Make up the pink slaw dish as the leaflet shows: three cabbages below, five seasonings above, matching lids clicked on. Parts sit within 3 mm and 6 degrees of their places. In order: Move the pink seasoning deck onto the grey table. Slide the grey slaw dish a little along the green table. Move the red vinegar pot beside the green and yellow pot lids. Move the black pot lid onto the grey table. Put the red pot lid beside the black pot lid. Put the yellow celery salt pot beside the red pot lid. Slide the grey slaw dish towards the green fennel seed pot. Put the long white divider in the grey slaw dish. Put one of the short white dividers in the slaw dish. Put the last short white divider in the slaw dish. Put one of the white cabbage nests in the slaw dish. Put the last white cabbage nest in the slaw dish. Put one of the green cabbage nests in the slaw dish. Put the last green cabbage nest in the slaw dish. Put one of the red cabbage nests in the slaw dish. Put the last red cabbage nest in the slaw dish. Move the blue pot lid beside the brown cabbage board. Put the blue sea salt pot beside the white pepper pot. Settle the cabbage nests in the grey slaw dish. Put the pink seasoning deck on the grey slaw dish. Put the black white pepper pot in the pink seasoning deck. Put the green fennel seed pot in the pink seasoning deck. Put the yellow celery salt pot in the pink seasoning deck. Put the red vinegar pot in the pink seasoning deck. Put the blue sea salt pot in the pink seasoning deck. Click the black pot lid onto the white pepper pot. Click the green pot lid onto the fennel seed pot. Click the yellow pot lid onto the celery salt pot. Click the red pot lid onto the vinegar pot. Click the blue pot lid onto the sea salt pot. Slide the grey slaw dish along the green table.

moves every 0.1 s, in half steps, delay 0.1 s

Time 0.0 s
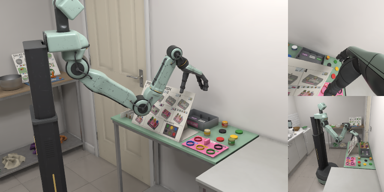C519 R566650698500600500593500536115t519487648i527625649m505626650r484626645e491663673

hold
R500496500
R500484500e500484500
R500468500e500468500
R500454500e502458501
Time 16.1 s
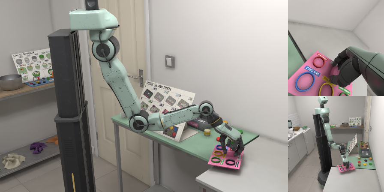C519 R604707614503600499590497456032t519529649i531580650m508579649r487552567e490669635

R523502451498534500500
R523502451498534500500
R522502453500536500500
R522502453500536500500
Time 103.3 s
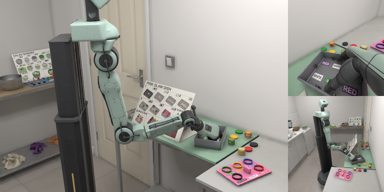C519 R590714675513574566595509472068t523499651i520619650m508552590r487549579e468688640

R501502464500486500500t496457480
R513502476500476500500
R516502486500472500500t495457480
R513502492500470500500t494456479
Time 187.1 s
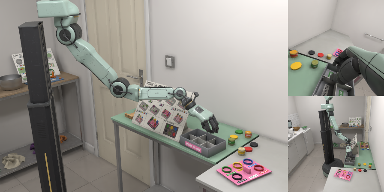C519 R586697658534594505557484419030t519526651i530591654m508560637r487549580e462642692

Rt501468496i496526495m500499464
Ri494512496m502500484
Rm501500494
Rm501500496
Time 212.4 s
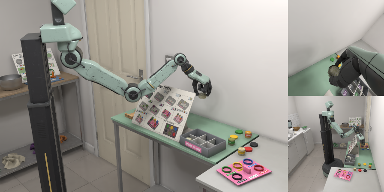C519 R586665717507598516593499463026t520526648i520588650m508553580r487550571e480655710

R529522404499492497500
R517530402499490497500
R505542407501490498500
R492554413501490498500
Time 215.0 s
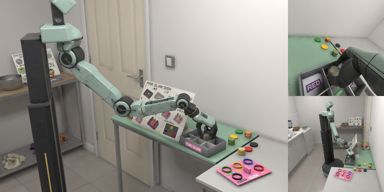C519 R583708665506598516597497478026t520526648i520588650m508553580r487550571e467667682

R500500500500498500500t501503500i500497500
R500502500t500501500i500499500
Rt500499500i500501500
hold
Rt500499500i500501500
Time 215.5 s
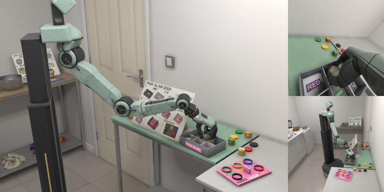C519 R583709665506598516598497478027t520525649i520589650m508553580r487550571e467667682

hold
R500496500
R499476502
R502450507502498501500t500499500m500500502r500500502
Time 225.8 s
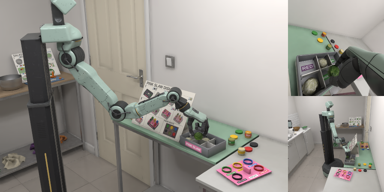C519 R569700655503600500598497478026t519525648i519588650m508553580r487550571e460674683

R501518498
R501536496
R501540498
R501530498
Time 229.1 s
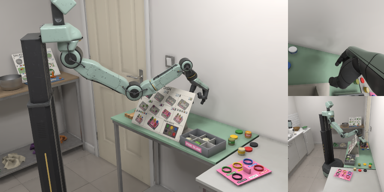C519 R576680728485599493595516525030t519522648i520590650m508553589r487549579e480655712

R434498582499500496500
R433500579497500495500
R433502579497500497500
R434502582497502497500
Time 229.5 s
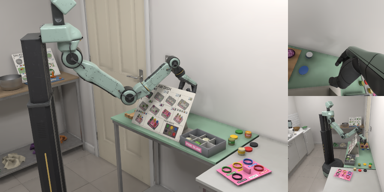C519 R562679746490599491596512526030t519522648i520590650m508553589r487549579e470665722

R434504582497502497500
R433506579497502495500
R433508579497502495500
R433512579497502497500
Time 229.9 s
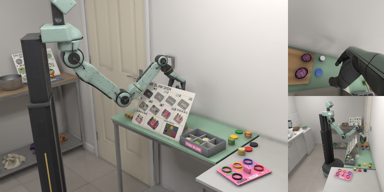C519 R547680764494599489597508524030t519522648i520590650m508553589r487549579e460672731

R433516577495502496500
R433522577496502494500
R434526575498502493500
R433534573497502495500
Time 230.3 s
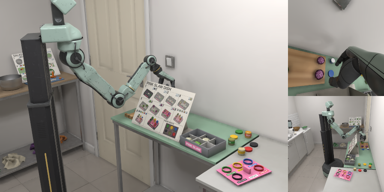C519 R533683782498599486598505522030t519522648i520590650m508553589r487549579e449677740

R434540569497502495500
R435546565498500493500
R437546558498500493500
R451536543499500496500
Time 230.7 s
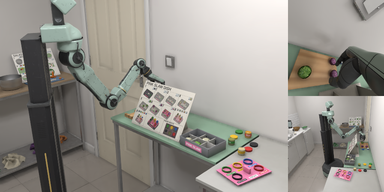C519 R518692798503599484598500520030t519522648i520590650m508553589r487549579e437681745

R466526527501500496500
R483512513501500498500
hold
R500500500
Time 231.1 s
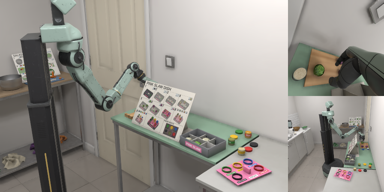C519 R510698805507598483598497520030t519522649i520590650m508553589r487549579e430684746

hold
hold
hold
hold
R499510510t500497500i500503500
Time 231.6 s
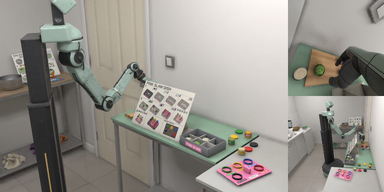C519 R510698805506598483598497520030t519522648i520590650m508553589r487549579e430684746

R496524524
R493538534
R491544535
R494544525
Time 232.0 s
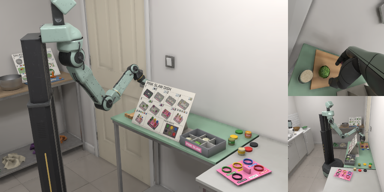C519 R509705810506598483598497520034t519520648i520593650m508553589r487549579e429683747

R498540514
R498536506
R497528501
R500516500
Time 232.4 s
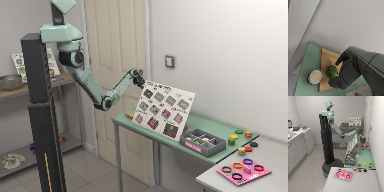C519 R509713813506598483598497520034t519520648i520593650m508553589r487549579e428684747

hold
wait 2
Rt501504500i500497500
Rt501506500i500496500
Rt500505500i500496500
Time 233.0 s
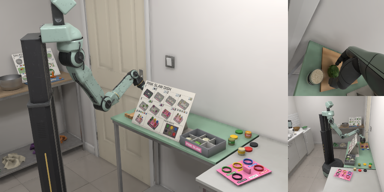C519 R509714813506598483598497520032t519521648i520591650m508553589r487549579e428684746

Rt500503500i500496500
Rt500501500i500499500
Rt500504500i500496500m500500497r500500498
R501486496m500499496r500500496
R507464492500502500500t500505499i500495499
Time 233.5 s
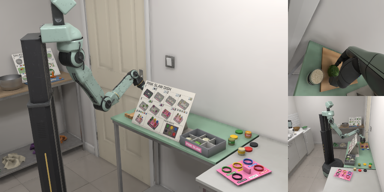C519 R509714813506598484598497520028t520524649i520589650m508553589r487549579e427684746

R519444479t500506499i500494499m500500496r500500497
R534428460499502502500m500500496r500500497
R546426443i501495500r500501497
R554434436497500501500m500501497r500501497
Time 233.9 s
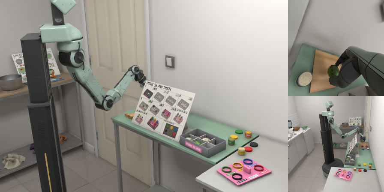C519 R513703808506598484598497519026t519525649i519588650m508552583r487549574e431683747

R558440430
R559446428497502501500
R560450425497502501500
R562454423
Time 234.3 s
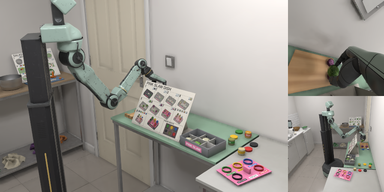C519 R525689793505598483598498518027t519525649i520588650m508553580r487550571e440680744

R563456421498500499500
R563460421
R565464422498500499500
R566468420
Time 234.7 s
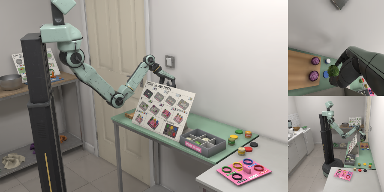C519 R539679775505598482598499519027t519525649i520588650m508553580r487550571e451676739

R567470421498498499500
R567472421
R566474418498500499500
R566476418
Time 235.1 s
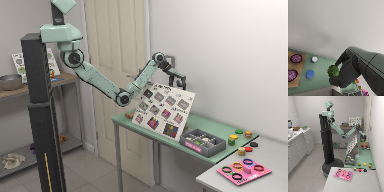C519 R554673757504598480598499520027t519525649i520588650m508553580r487550571e462670732

R568478419500500500500
R568478419
R566480418
R567482416
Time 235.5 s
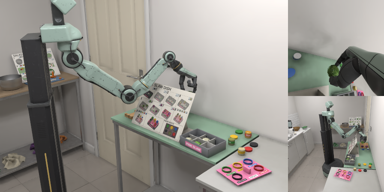C519 R569668739503598480598501520027t519525649i520588650m508553580r487550571e472663723

R564484413501502498500
R562488413
R558494411501502498500
R553500408
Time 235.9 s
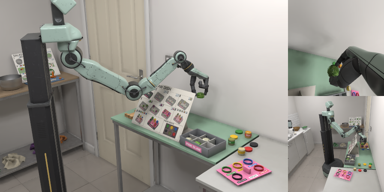C519 R583664719503598480598501519027t519525649i520588650m508553580r487550571e481653713

R546506403501502498500
R538514401501504498500
R526524399
R513534401501502496500
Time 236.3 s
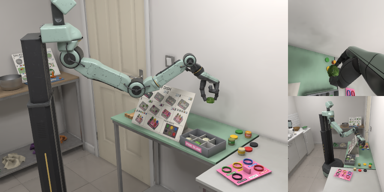C519 R593666697502598481599501517027t519525649i520588650m508553580r487550571e486646701

R502544402501504496500
R494552406501506498500
R491560411501508498500
R491566417501514496500
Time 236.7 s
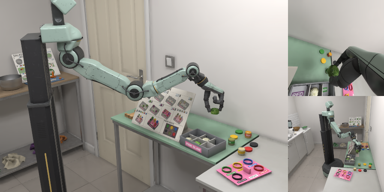C519 R594675675503598481599500514027t519525649i520588650m508553580r487550571e484647690

R493574424501520496500
R496582434501524498500
R499576449501524498500t501505499
R502558469501520498500
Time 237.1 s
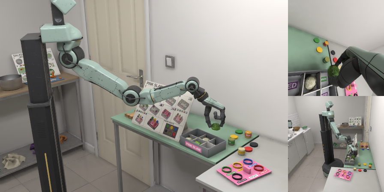C519 R593692658502598483600498500027t519525649i520588650m508553580r487550571e480652683

R501534484499514497500
R502512494
R500502500
hold
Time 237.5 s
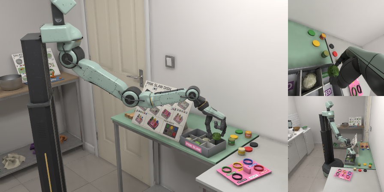C519 R593701653501598483599497489026t520525648i520588650m508553580r487550571e479653683

hold
hold
hold
R500500500
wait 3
R498518499
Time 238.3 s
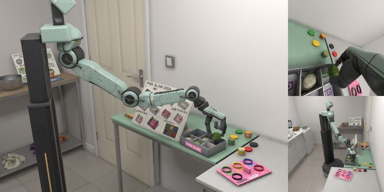C519 R593700653501598482599497489026t520525648i520588650m508553580r487550571e479653683

R498534499500502500500
R498538499
R500530500
R498518499500500500500
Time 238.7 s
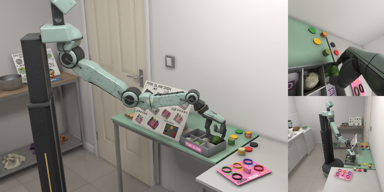C519 R593707653501598482599497488026t520525648i520588650m508553580r487550571e478654683

hold
hold
hold
R500502500t501504500i500496499
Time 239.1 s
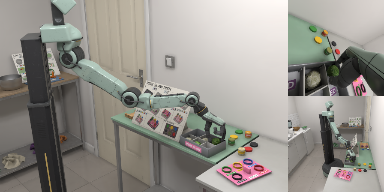C519 R592709653501598482599497488026t520525648i520588650m508553580r487550571e478654683

Rt500501500i500499500
Rt500499500i500501500
hold
Rt500499500i500501500
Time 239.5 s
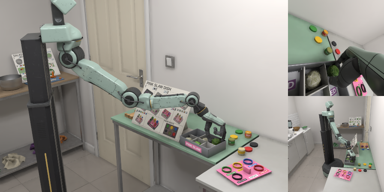C519 R592709653501598482599497488028t520524649i519589650m508553580r487550571e478654683

R500496500
R500476500
R501452503501500503500m500499503r500499503
R508426507502504507500m500499506r500499505
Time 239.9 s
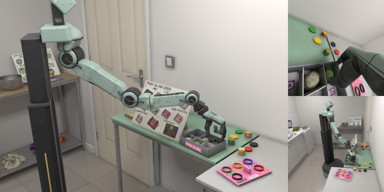C519 R593705653500598482599497488029t520523649i519590650m508553580r487550571e478654683

R516410516503510511500m500500507r500499506
R516416543503516516500m500500505r500500505
R509430570501518517500t500499500m500500503r500500503
R497452589497518516500r500500502
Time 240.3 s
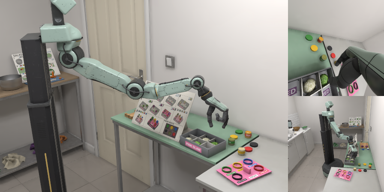C519 R595687659490598485598507480029t520523649i519590650m508552588r487549578e486642685

R487472599496514513500m499500501
R480486603494510511500
R471492602494510506500m500500501
R466496600494506504500
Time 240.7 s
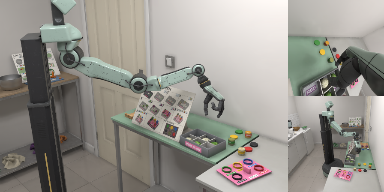C519 R591681681480597484594514469030t520523649i520590650m508552589r487549580e489638697

R460498598494504504500
R453498594493502502500
R447496592494498500500
R440496588494496498500
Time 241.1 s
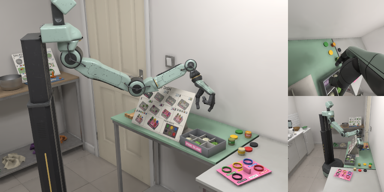C519 R582680702479596480593513466030t520523649i520590650m508552589r487549580e485647711

R435494584494494498500
R433494584497494497500
R431494583497492495500
R430494580496492494500
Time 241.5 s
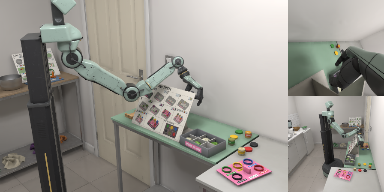C519 R568678722485596476595508470030t520523649i520590650m508552589r487549580e475659721

R430492580496492494500
R430492580496492494500
R430494580496492492500
R430494580496492492500
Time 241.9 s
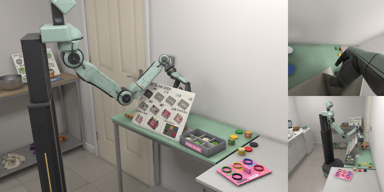C519 R553676739492596472597500476030t520523649i520590650m508552589r487549580e464668731

R432498581496492492500
R434506582498496493500
R438518583497502495500
R447538580496510499500
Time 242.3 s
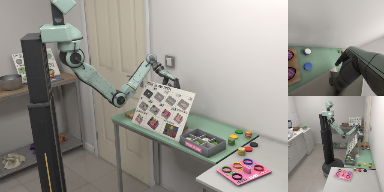C519 R539677758500595470598493479030t520523649i520590650m508552589r487549580e453675739

R458554571495518503500
R474570555496526505500
R490576537499532508500
R497564522501528509500
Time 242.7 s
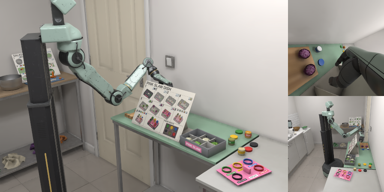C519 R531690772493594467593494464030t520523649i520590650m508552589r487549580e446675747

R500544515503518505500
R500522506501508503500
R499506502
hold
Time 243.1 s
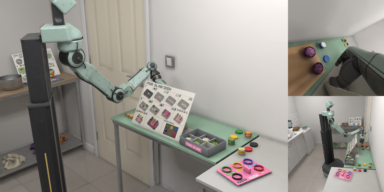C519 R530698775486594469588498452030t520523649i520590650m508552589r487549580e449671750

hold
hold
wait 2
R505512510500502500500t500497500i500503500
R512526521
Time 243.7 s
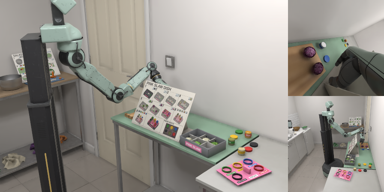C519 R531698775486594469588498453030t520523649i520590650m508552589r487549580e449672750

R516538528t500497500
R517544531
R512544523
R506540514
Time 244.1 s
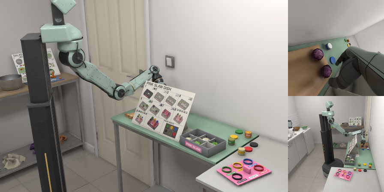C519 R534707781485594468588498452034t519519649i520593650m508552590r487549580e451668753

R502534507
R501528503
R500516500
hold
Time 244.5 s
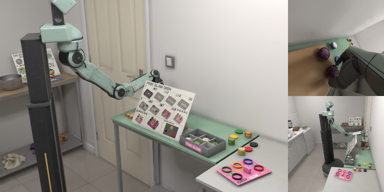C519 R535714782485594469588498452034t519519649i520593650m508552590r487549580e451667754

R500500500
hold
Rt500503500i500498500
Rt500506500i500495500
Ri500495500
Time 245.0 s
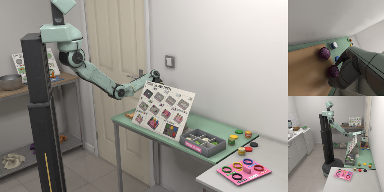C519 R535715782486594469588498452032t520521649i520592650m508552590r487549580e451667754

Rt500499500i500499500
Rt500503499i500496499m500500499r500500499
Rt500504499i500495499m500500496r500500496
R500496500i500495499
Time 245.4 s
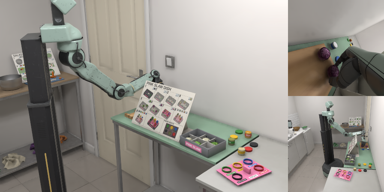C519 R535715782486594469588498452028t520523648i520588650m508552589r487549579e451667754

R497474501500498500500t500504500m500500496r500500496
R495448503500494500500i501495500m500500496r500500497
R490420505498488499500t500504500m500500496r500500497
R488402505497480497500t500505500m500500497r500501497
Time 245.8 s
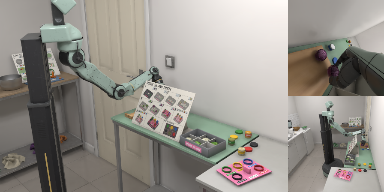C519 R534707783487594469589498455027t520524649i520587650m508552583r487549574e450668754

R493394496497474497500
R502394482499472497500t500506499i500495499m500501498
R516402463498474499500
R530414447498478499500
